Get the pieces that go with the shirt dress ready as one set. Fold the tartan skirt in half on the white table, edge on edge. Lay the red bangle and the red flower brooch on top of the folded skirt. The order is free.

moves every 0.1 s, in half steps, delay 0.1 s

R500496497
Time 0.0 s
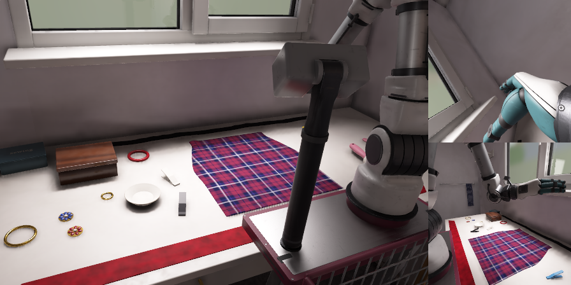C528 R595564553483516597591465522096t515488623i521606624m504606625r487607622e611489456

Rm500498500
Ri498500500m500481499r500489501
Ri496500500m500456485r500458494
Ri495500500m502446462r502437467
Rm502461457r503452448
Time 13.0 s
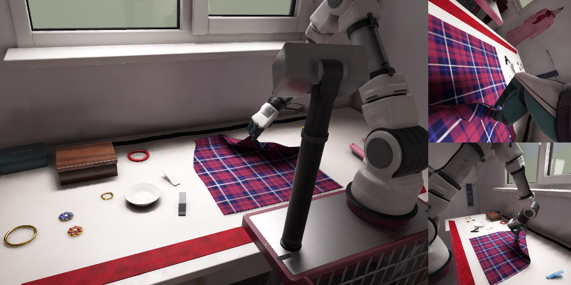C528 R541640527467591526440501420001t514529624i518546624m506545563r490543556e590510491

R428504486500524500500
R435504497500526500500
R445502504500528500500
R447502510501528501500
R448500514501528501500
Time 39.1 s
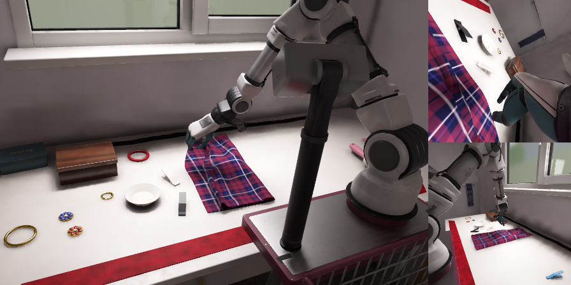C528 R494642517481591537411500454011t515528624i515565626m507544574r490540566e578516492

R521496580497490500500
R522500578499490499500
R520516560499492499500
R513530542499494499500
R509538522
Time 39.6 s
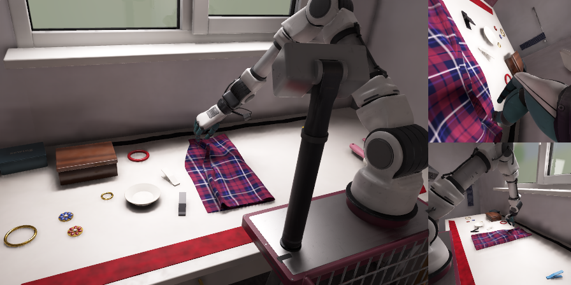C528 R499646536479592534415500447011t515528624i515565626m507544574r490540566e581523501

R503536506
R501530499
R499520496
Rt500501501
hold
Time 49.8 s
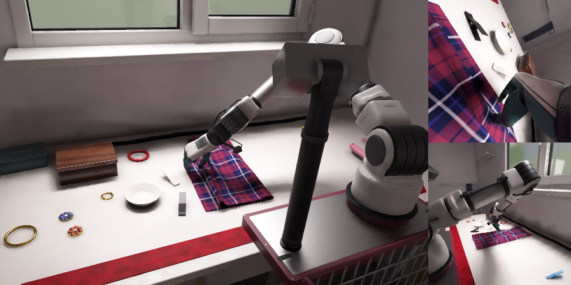C528 R491657504488590542408506461016t514524625i515567626m507544574r490540566e593552524

R494500497t501505500i501493500
R494500497501500499500t501506500i501492500
R494500497502500496500t501506499i501493499
R496502496t501506500
R496500496t500506500
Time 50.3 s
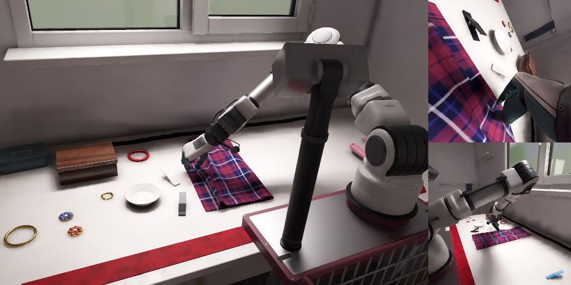C528 R489657503489590543408508461004t515532625i516558626m507544574r490540566e590551523

R496500496501500499500t500505500
R494500497t501504499i501496499
R493500495501500499500t502511496i502488496m500500498r500500498
R494498497500500497500t502517493i503483493m500500497r500500497
R496498496t502517493i503483493m500500497r500500497
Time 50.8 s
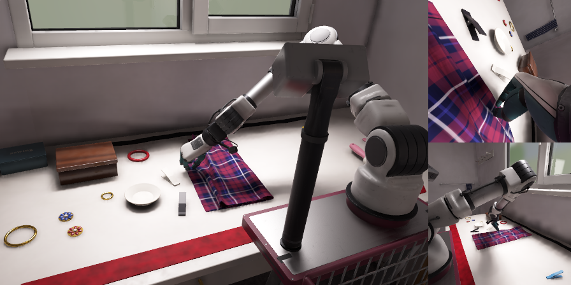C528 R488658502490589543408509461000t515539623i517550624m507544573r490540565e588550522

R497498497m500500497r500500497
Rm500500497r500500497
Rt503513495i502487494m500500497r500500497
Rt502511496i501489495m500500497r500500497
R500492497t502510497i501491496
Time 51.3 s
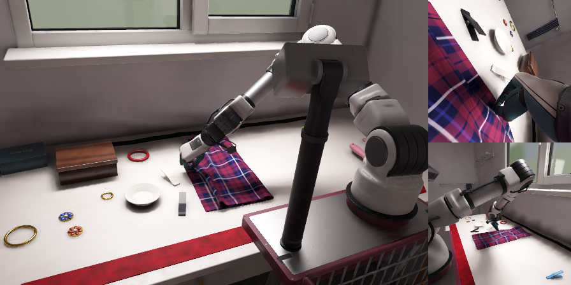C528 R488657502491590543409510461000t514540623i517549624m507544568r490540560e588550521

R497474494t502500499i500502499m500500502r500500502
R498458489t501487501i498517502m500500506r500500505
R501448475t501480502i498524502m500500506r500499506
R509452457m499500505r500500505
R519468434497498500500
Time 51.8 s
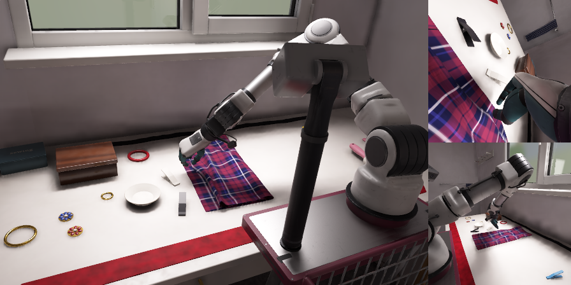C528 R488648497490590543409509461020t515523625i515571626m506544573r490540565e588541517

R528486421494496500500t500497500m500500501
R531494415
R531496412494498500500
R533496414494498500500
R531496415494498500500
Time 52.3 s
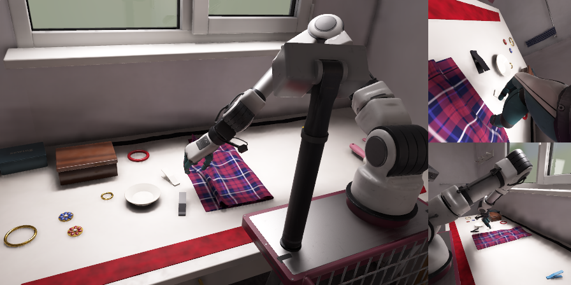C528 R495646478489591539409508458024t515520625i515574626m506544574r490540566e588542518

R531496418496498501500
R529498422497498500500
R525498435497498500500
R520498444496498498500
R515496457497498500500
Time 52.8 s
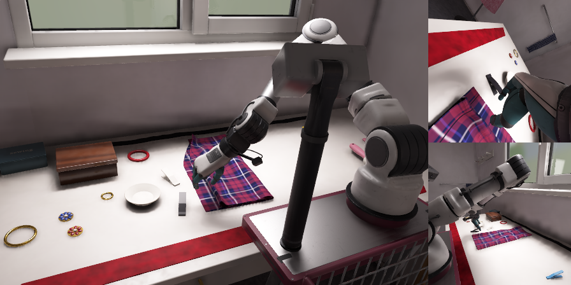C528 R503646458489593536410506456024t515520625i515574626m506544574r490540566e583545518

R510496469497498500500
R505498485
hold
hold
R500508497
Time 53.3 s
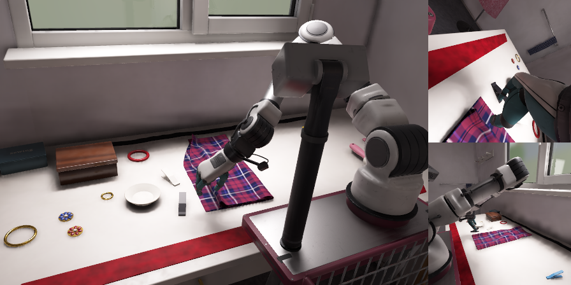C528 R504646454488593534411505455024t515520625i515574626m506544574r490540566e581546517

R500520497e490520507
R499528499499500501500e488532511
R500530500
R507528502500500503500
R514524504
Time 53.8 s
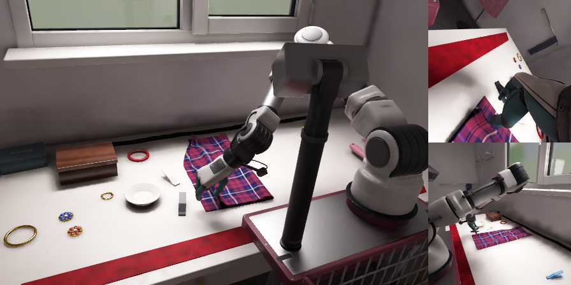C528 R504653454488593534411504455024t515520625i515574626m506544574r490540566e579554520

R518516508
R518508508
R514506506t500499500
R508506500
R504504499
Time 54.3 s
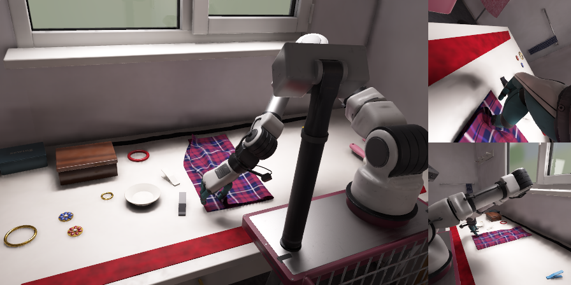C528 R508656456487593534411504455023t513521624i515574626m506544574r490540566e582557523

R501502499t502498500
Rt503497500
Rt504497500
hold
Rt503503501i500494500
R499500499t502504501
R496500496i500494500
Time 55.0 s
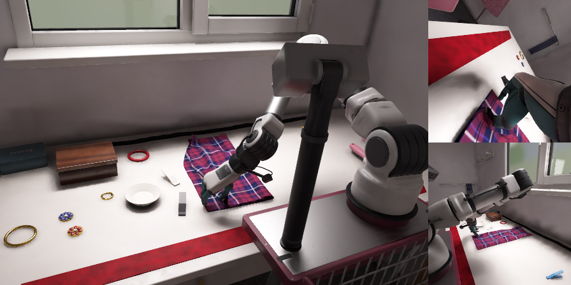C528 R508657456487593534411504455020t513522624i515570626m506544574r490540566e582557523

R495500494t502505500i500494500
R493500495t502505500i500494500
R494498497499500499500t501505500i500494500
R496498496t500505500i500493500
R496498496t500505500i501493500
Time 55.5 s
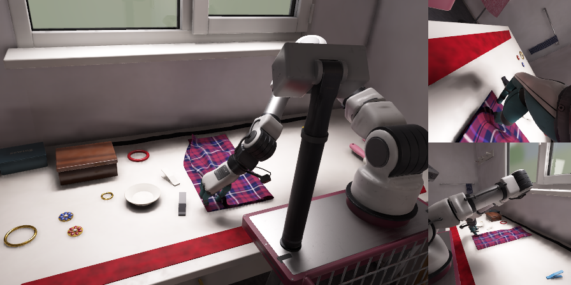C528 R507657456488593533411504456009t515528625i515562626m506544574r490540566e581558522

R493498495t500505500
R493500495501500499500t500505500
R496502496t500505500
R496502496t500506498i501492497m500500499r500500499
R496500496t501512496i502485495m500500497r500500497
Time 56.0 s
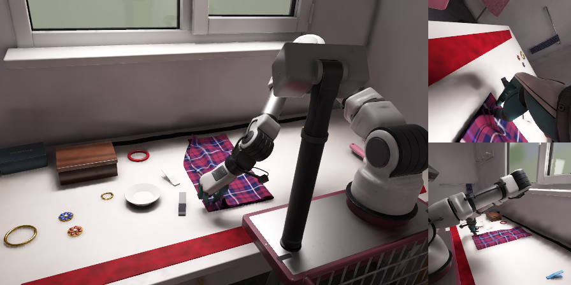C528 R506657455488593534411505456000t515536625i516555626m506544574r490540566e579558521

R496500496i502487496
R496500496501500499500t501506498i501493498m500500497r500500497
R496500496t501504499i501495499m500500497r500500497
R494500497t501503499i501498499m500500497r500500497
Ri500499500m500500497r500500497
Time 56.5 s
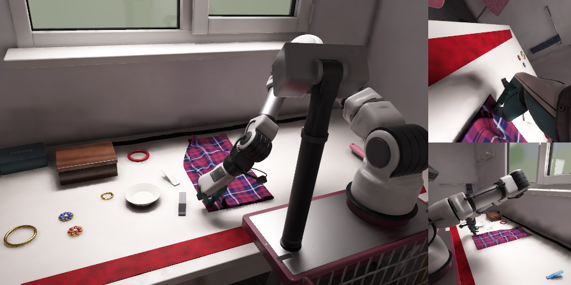C528 R505658454489593534411506456000t515537624i517548624m507544569r490540561e577558521

Rt501503500r500501499
Rt500502500i499501501m499500500
Rm500500502r500501502
R499498499t500504500i500499500m500500503r500500502
R501488499r500500503
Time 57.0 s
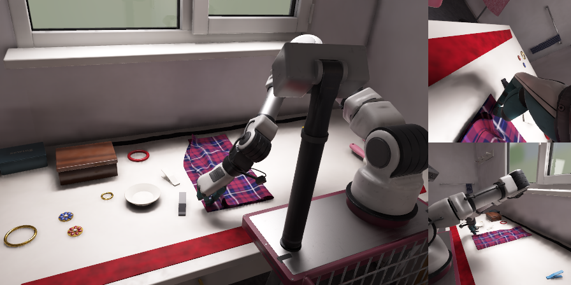C528 R504658454489593534411506455000t514537624i517548625m506544569r490541561e577557520

R503474500498500504500m500500502
R504462502497500506500t501503499m500500502
R506458500497500506500t501499499i499509501m500500504r500499503
R511460503498502504500r500499503
R511474503i499506501
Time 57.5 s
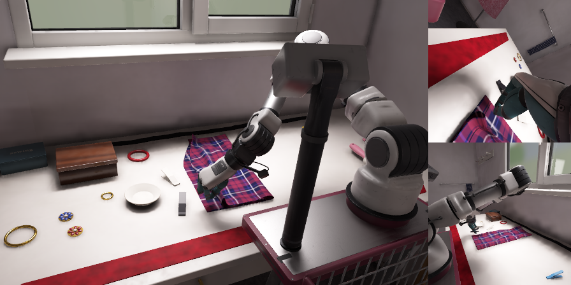C528 R506649455486593533410502456000t515538624i516556626m506544574r490540565e583552521

Ri500501500
hold
hold
R507494502
R518488508
R528484516500498503500
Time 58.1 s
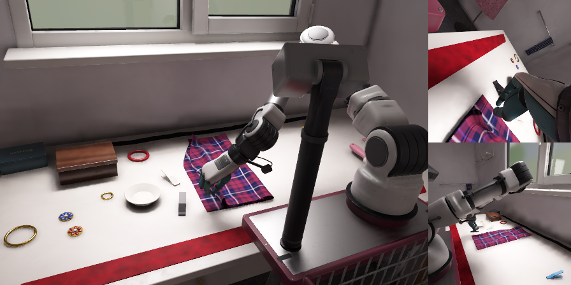C528 R508647456486593533410501456000t515537624i516557626m506544574r490540566e587549521

R533486519
R536490519
R525494513
hold
hold
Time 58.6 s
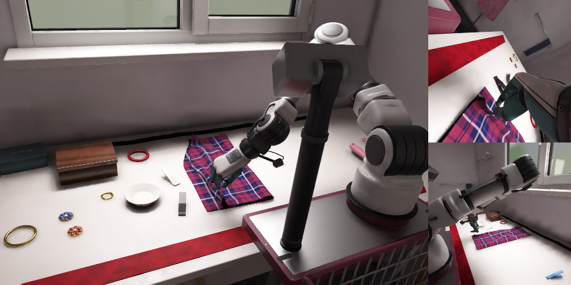C528 R515646460484593532410500455000t515537624i516557626m506544574r490540566e597547523

hold
R506498503494498497500
R512500508492496494500
R518500511489496494500
R519502512489496494500
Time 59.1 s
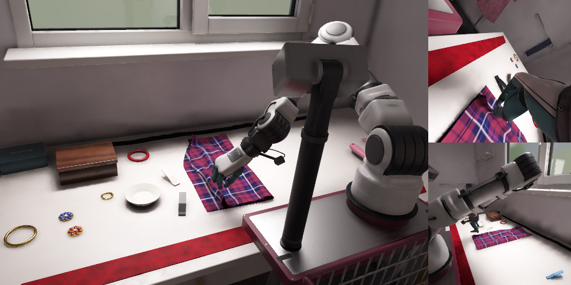C528 R517646461486595527412501453000t515537624i516557626m506544574r490540566e601545523

R519506512486496494500
R517512509486496494500
R506524503490496495500
R490532495
R475528487499500499500
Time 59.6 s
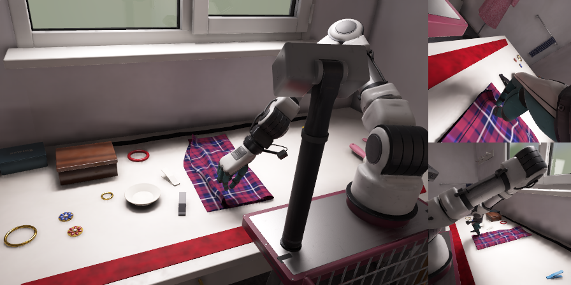C528 R520650463490598518413500451000t515537624i516557626m506544574r490540566e605548524

R463516483
R463508483e452512498
R467508484
R472508487
R478508488
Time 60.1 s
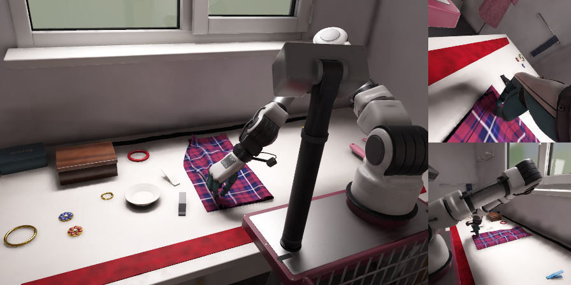C528 R511655459490598518413500451000t515537624i516557626m506544574r490540566e594553524

R485506492
R489504494
R496502496
hold
hold
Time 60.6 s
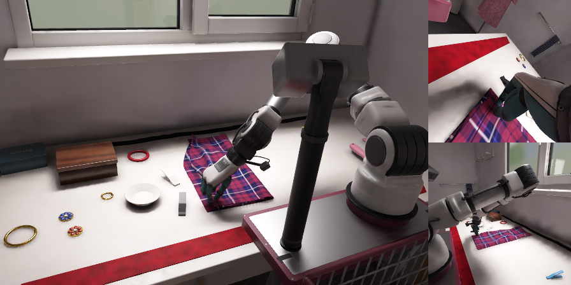C528 R509656458490598518413500451000t515537624i516557626m506544574r490540566e591555525

R499498499t500501501
R499496499
R500484500
R498468504501500501500
R499462517506500503500
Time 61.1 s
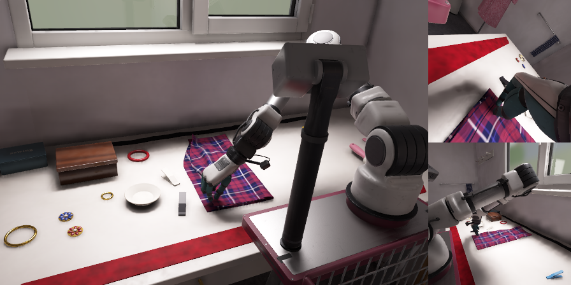C528 R508653459490598518413500451000t515538625i516557626m506544574r490540566e593552524

R500466533508502503500
R502478552510502505500
R501490567510502505500
R501496572510502505500
R501498569511502506500e537492502
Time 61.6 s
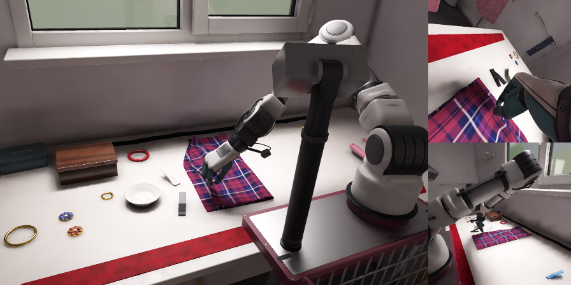C528 R508649473486596526412501452000t515538625i516557626m506544574r490540566e602545522

R501498561510502505500
R502498550508502503500
R501498540507502505500
R500498530506502503500
R499498517
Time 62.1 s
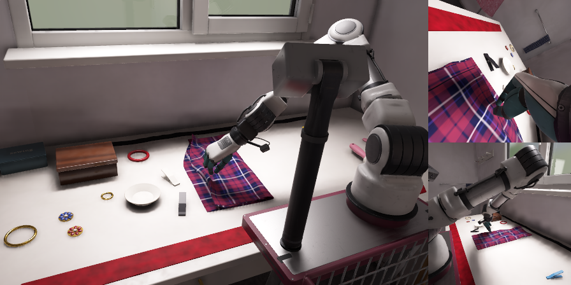C528 R509649487483593533411500454000t515538625i516557626m506544574r490540566e608545523

hold
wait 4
R499498496
hold
hold
R499496499
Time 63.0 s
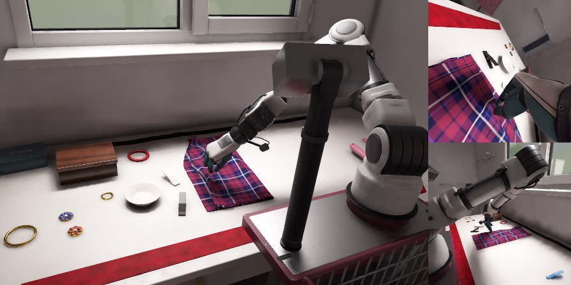C528 R509649487483593533411500454000t515538625i516557626m506544574r490540566e608544523

hold
R496498498t500495500i499504500
R487498504501502499500t500490500i499509500
R474500510503504500500
R460500515504506499500
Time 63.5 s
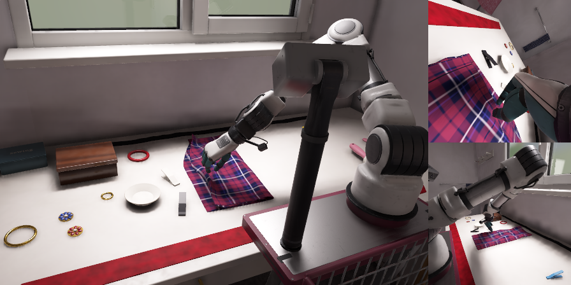C528 R505649489484593534410501456010t515529625i515564626m506544574r490540566e606544523

R451500517504506499500
R451498517506506497500
R458498516
R464498514504504499500
R474498510
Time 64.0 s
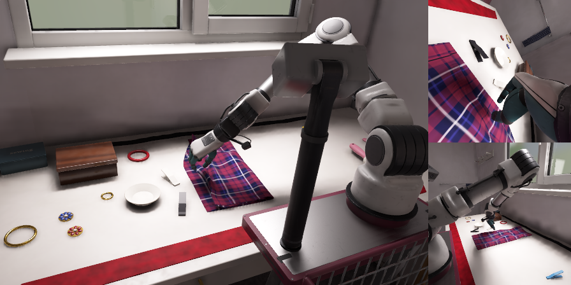C528 R494649493487592538409504460011t515528625i515565626m506544574r490540566e595544521

R486498505501502499500
hold
hold
R500498497
hold
R500506497501500501500
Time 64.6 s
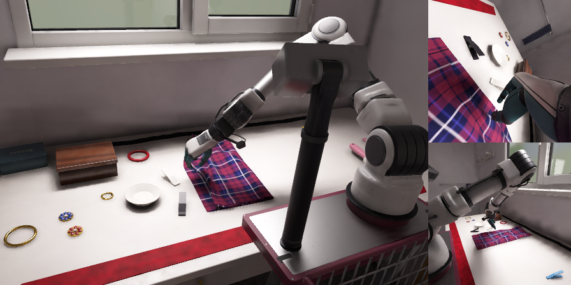C528 R493649494488592538408505460011t515528625i515565626m506544574r490540566e593543520

R503516497
R503522497
R501522499
R501520499
R501518499
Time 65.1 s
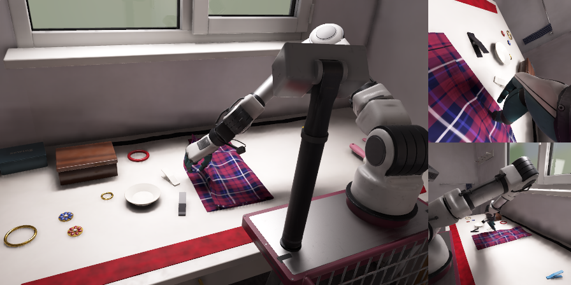C528 R493655494487591539408504460011t515528625i515565626m506544574r490540566e593550523

R500514497
R499508499e494508503
Re494502500
Rt500500499
R500500497
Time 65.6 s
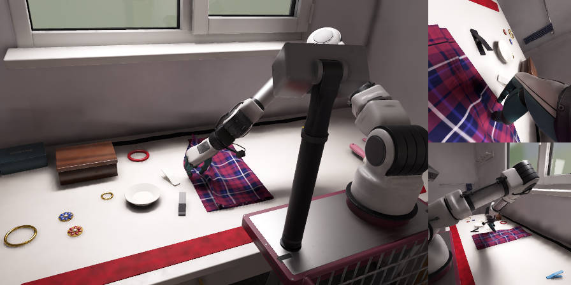C528 R493657494488591539408504460012t515527625i515565626m506544574r490540566e592552524

Rt500501499
Rt500505500i500494500
R499498499
R496498498i501493499
R494500497501500499500t501506500i501493500
